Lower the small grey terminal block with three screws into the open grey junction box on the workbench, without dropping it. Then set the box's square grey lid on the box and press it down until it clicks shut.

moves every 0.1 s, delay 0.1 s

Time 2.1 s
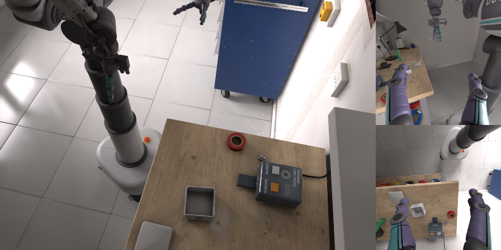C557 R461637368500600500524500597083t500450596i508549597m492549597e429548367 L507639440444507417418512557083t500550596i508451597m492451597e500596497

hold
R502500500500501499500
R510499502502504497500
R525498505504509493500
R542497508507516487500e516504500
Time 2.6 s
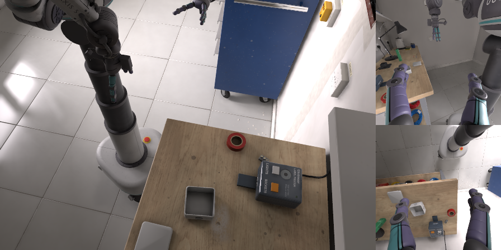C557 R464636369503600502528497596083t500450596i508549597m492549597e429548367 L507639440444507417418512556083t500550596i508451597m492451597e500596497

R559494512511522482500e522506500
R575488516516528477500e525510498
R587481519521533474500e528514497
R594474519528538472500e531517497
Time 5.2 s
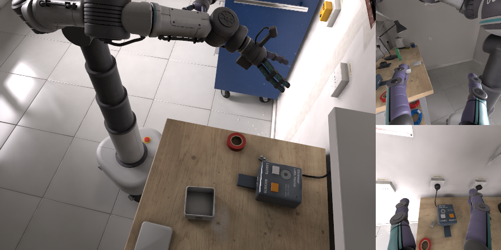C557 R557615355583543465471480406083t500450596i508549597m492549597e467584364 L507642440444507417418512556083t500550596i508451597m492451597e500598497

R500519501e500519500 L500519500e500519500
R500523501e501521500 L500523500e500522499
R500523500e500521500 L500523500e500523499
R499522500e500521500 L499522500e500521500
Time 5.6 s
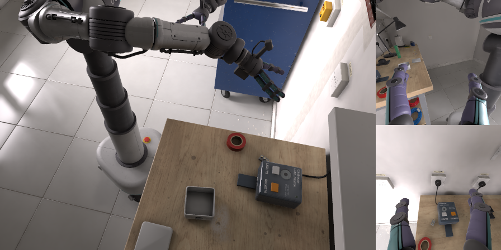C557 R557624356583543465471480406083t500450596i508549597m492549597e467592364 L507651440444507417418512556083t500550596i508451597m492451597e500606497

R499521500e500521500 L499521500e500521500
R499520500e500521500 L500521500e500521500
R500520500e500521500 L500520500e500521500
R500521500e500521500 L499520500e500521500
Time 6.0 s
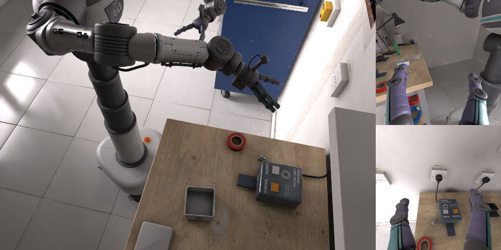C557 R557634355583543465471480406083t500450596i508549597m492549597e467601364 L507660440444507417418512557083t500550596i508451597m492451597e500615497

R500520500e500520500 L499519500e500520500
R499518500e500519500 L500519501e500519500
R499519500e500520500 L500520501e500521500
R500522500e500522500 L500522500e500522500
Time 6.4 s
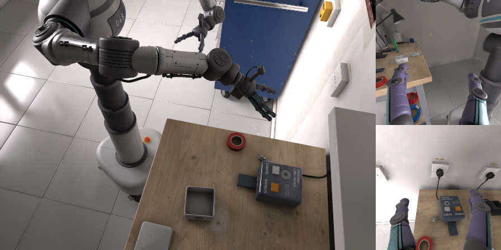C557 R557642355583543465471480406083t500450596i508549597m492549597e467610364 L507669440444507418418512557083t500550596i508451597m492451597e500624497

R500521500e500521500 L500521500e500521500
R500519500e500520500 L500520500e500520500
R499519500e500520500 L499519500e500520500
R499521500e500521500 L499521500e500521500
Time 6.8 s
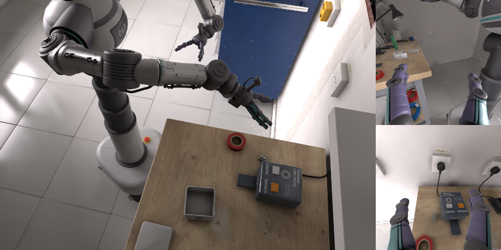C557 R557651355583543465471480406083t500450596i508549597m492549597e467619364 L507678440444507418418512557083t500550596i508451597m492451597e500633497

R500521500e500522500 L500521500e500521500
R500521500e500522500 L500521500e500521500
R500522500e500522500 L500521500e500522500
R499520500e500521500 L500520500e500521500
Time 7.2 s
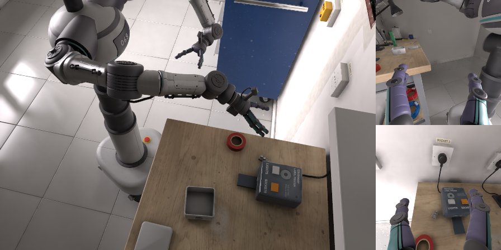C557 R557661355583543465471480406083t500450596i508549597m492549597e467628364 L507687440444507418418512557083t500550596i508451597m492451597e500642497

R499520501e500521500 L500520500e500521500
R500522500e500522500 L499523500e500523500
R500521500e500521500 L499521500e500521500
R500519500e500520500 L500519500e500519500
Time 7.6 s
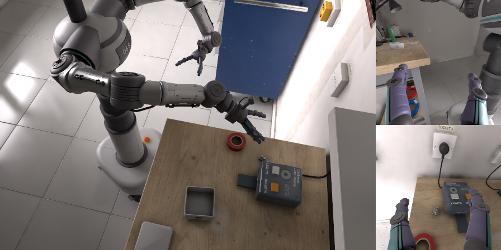C557 R557670355583543465471480406083t500450596i508549597m492549597e467637364 L507697440444507418418512557083t500550596i508451597m492451597e500652497

R499518500e500520500 L500519500e500519500
R499521500e500521500 L500521500e500521500
R500522500e500522500 L499522500e500522500
R500521500e500521500 L500521500e500521500
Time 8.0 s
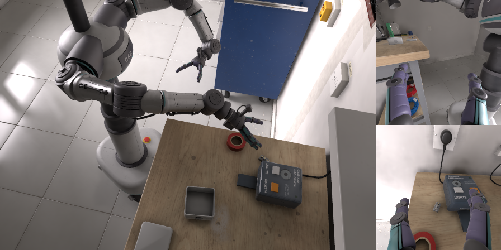C557 R557679355583543465471480406083t500450596i508549597m492549597e467646364 L507705440444507418418512557083t500550596i508451597m492451597e500660497

R500520500e500520500 L500520500e500521500
R500519500e500519500 L499518500e500519501
R500517501e500518500 L499517500e500517501
R499513501e499516500 L500514500e500515501
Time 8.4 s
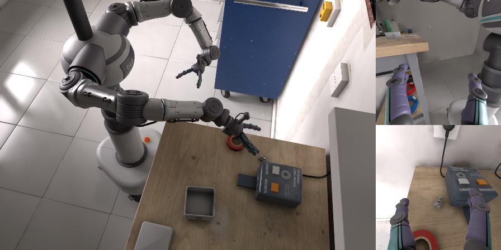C557 R557688355583543465471480406083t500450596i508549597m492549597e467655364 L507714440444507418418512557083t500550596i508451597m492451597e500669497

R499510500e499514500 L500510500e499512501
R500506499 L500505500
R500502500
hold
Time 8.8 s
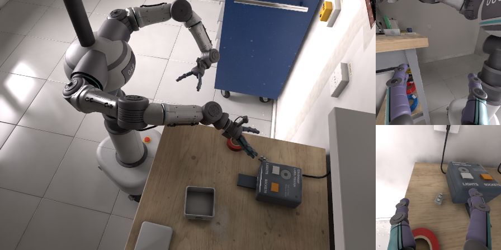C557 R557691355583543465471480406083t500450596i508549597m492549597e467661364 L507717440444507417418512556083t500550596i508451597m492451597e500674497

hold
hold
R501502499t500501500i500499500m500499500
R503505498t500504500i500496500m500496500
R504506497500501501500t500507500i500493500m500493500
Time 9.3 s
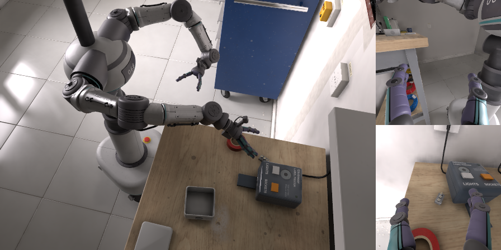C557 R557692355583543465471480406083t500450596i508549597m492549597e467661364 L507717440444507417418512557083t500550596i508451597m492451597e500674497

R504506497t500509500i500491500m500491500
R504506498501501501500t500510500i500490500m500490500
R503506498t500509500i500489500m500489500
R503506497t500507500i500489500m500489500
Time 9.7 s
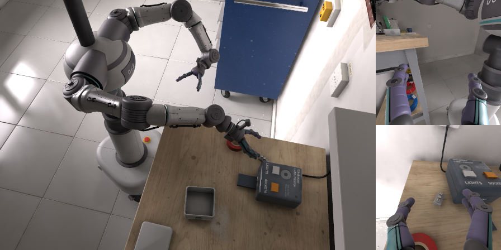C557 R559694354582544464471480407067t500460596i508539597m492539597e469663366 L507717440444507418418512557083t500550596i508451597m492451597e500674497

R504505497500501501500t500506500i500489500m500489500
R504505497t500505500i500489500m500489500
R504506498t500506500i500496500m500496500
R503506497500500501500t500507500i500495500m500495500
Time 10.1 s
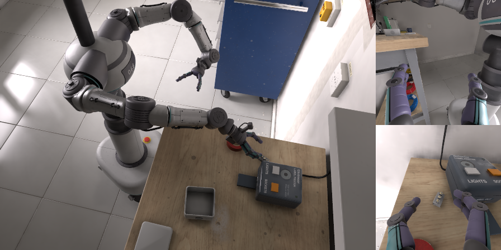C557 R560697353581545464470480407046t500468597i508526597m492526597e471666367 L507717440444507417418512557083t500550596i508451597m492451597e500674497

R503506497t500508500
R504506498t500501499i500495499m500495499
R503506498501501500500t500516496i500484496m500484496
R503506498t500503500i500499500m500499500
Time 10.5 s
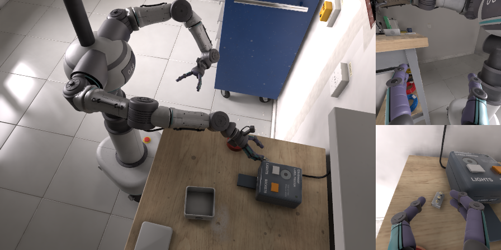C557 R562700352581546464470480407034t500475596i508521597m492521597e473670369 L507717440444507417418512557083t500550596i508451597m492451597e500674497

R503507498500501501500
R503506498t500496501
R502506499
R502507500
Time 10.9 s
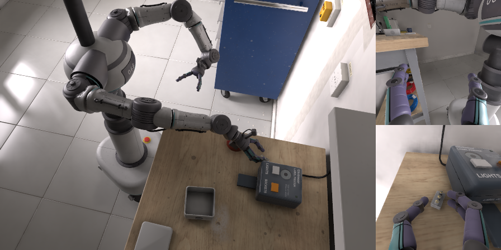C557 R563702351580547463469480407028t500479596i508519597m492519597e474673372 L507718440444507417418512557083t500550596i508451597m492451597e500674497

R502507499i500501500m500501500
R502507499
R501506500
R500504500
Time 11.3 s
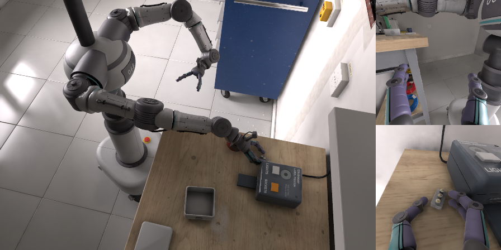C557 R564705351580547463469480407030t500479596i508520597m492520597e475677374 L507718440444507418418512557083t500550596i508451597m492451597e500674497

hold
hold
R500500499t500501500i500499500m500499500
R501499499t500505499i500496499m500496499
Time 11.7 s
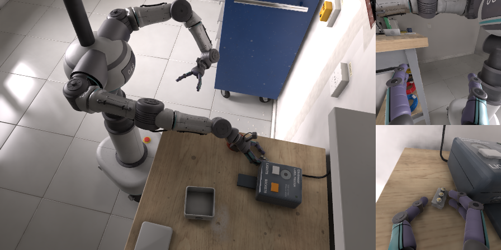C557 R565706351580547463469480407030t500479596i508520597m492520597e476678374 L507717440444507417418512556083t500550596i508451597m492451597e500674497

Rt500511497i500491498m500491498 L500500500
Rt500516494i500487496m500487496
Rt500515494i500487496m500487496
Rt500495502i500503501m500503501
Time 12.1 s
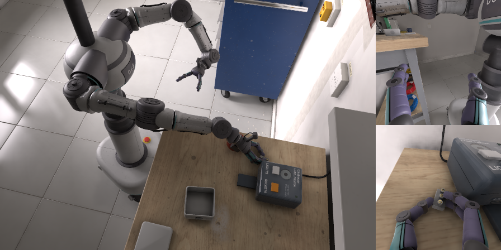C557 R565706350580547463469480407012t500489593i508512595m492514595e476679375 L507718440444507418418512557083t500550596i508451597m492451597e500674497

Rt500500502i500500501m500497500
Rt500507498i500496499m500492498
Rt500514494i500490496m500488496
Rt500510496i500492498m500491497
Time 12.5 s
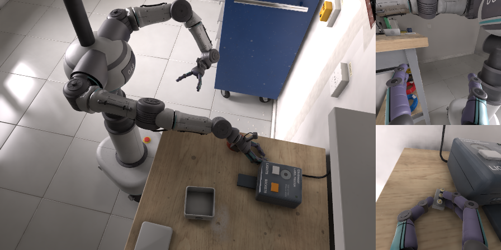C557 R565706350580547463469480407012t500489594i508511595m492513596e476679375 L507718440444507418418512557083t500550596i508451597m492451597e500674497

Rt500510496i500492498m500489496
Rm500488496
Rt500511496
hold
R499498500
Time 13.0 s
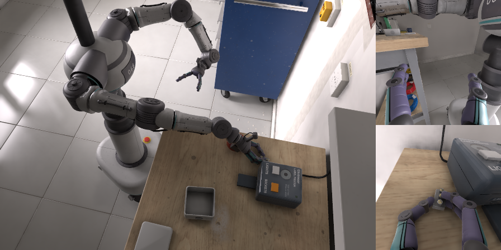C557 R565706350580547463469480407010t500489595i508510595m492513596e476679375 L507718440444507418418512557083t500550596i508451597m492451597e500674497

R497487501
R492475501501501500500
R482469497502505502500t500511495m500486495
R472469492503509503500
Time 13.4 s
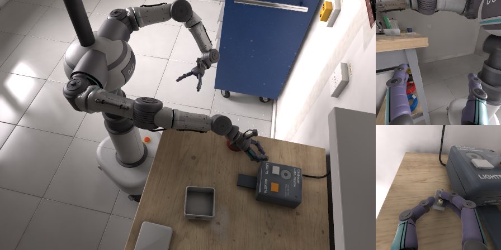C557 R563701351580547463468480407010t500490595i508509595m492513596e474673372 L507718440444507418418512557083t500550596i508451597m492451597e500674497

R463474486504512504500
R458481479505515506500
R458489472505517506500
R461496467505517506500
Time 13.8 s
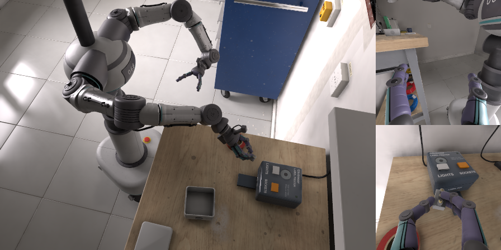C557 R549690345569554453454483413010t500490595i508509595m492513597e464657361 L507718440444507418418512557083t500550596i508451597m492451597e500674497

R463499465506516506500
R464501464505516506500
R467501466505515505500
R470501469504513505500
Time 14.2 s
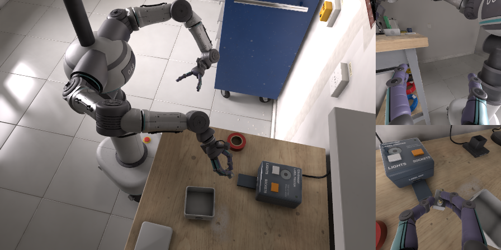C557 R532689330551564442435485425010t500490595i508509595m492513597e455653354 L507718440444507418418512557083t500550596i508451597m492451597e500674497

R473501472504512505500
R476501475503511504500
R480501480503509503500
R484500483502507502500
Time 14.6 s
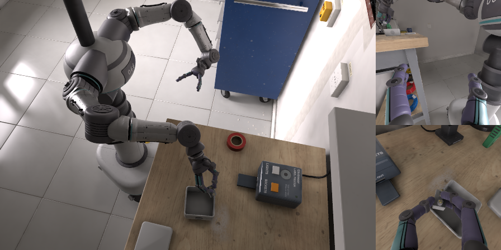C557 R519690318536570438423484438010t500490595i508509595m492513597e449654349 L507718440444507417418512557083t500550596i508451597m492451597e500674497

R487500486502506502500
R490500489501505502500
R494500494
hold
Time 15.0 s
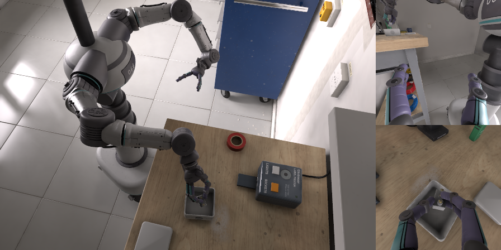C557 R513690312528573438418484444010t500490595i508509595m492513597e447654348 L507718440444507418418512557083t500550596i508451597m492451597e500674497

hold
hold
hold
R504510498i500495499
R508520496501499500500
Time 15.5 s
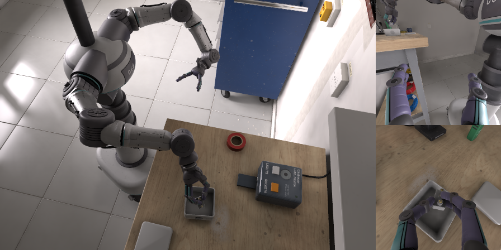C557 R513691311527573437418483445010t500490595i508509595m492513597e446654347 L507718440444507418418512557083t500550596i508451597m492451597e500674497

R506523497
R502521499
R500518500t500510496i500496499m500487495
R500515500t500509496
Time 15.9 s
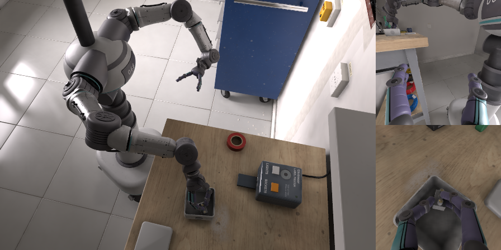C557 R515700310528574438419484444009t500490595i508508596m492513597e449658347 L507718440444507418418512557083t500550596i508451597m492451597e500674497

R500512500t500508497i500497499m500488496
R499509500i500498499
R499506500t500508497i500499500m500489496
R500504500500500500500i500501501m500490496
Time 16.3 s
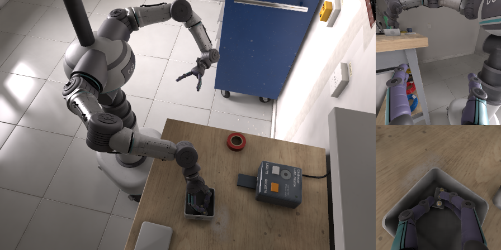C557 R515704310528573438419484444010t500489595i508507594m492512597e450660347 L507718440444507417418512556083t500550596i508451597m492451597e500674497

Ri500502502
hold
R500500500500500500500
hold
hold
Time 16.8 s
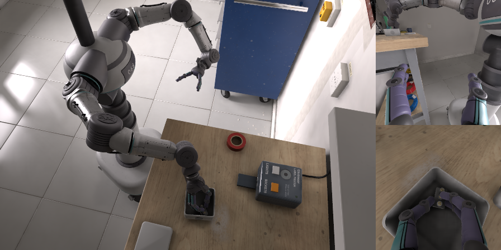C557 R515704310529573438419484444010t500489595i508508595m492513597e450660347 L507718440444507418418512557083t500550596i508451597m492451597e500674497

hold
R500500500
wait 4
Rt500504498i500501500m500495498
Rt500499500i500500501m500501500
Ri500501500
Rt500499500
Rt500499500i500502500m500501500
Rt500498500i500503501
Rt500497500i500505501m500503500
Ri500506501
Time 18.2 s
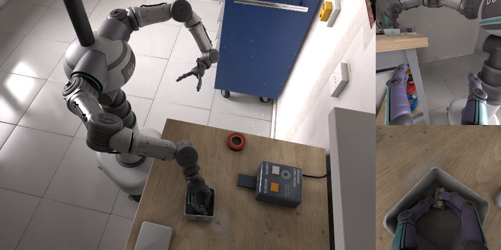C557 R515704311528573438419484444014t500487595i508509595m492516597e450660347 L507718440444507417418512556083t500550596i508451597m492451597e500674497

hold
Ri500504501
hold
hold
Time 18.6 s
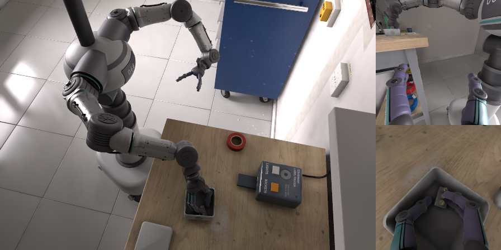C557 R515704310528573438419484444020t500485595i508513595m492518597e450660347 L507718440444507417418512557083t500550596i508451597m492451597e500674497

Ri500501500
R500497500
R499488499
R499477499t500498500i500502500m500501500
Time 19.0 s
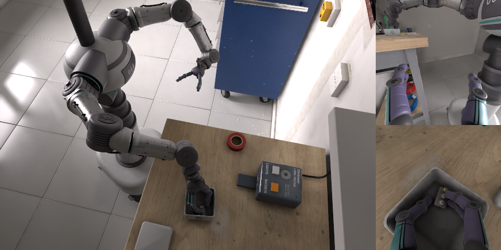C557 R515703310528573438419484444020t500485595i508515596m492518597e450660347 L507718440444507418418512557083t500550596i508451597m492451597e500674497

R496467498501498500500t500493501i500506501m500505500
R492464496501495500500t500490501i500510501m500508500
R483475490500490498500t500488501i500512501m500511500
R475488485500485497500t500488500i500513501m500511500
